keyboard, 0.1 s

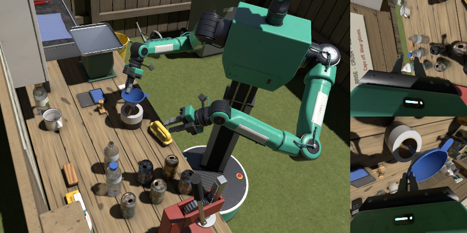R -98 1064 1164, -21 79 -58, 56 -39 -73, 7. L 99 882 781, -80 60 10, 60 80 -5, 30. Camera 1259, 10 72 69, 99 -14 0

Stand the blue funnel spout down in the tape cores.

R> f13 x7
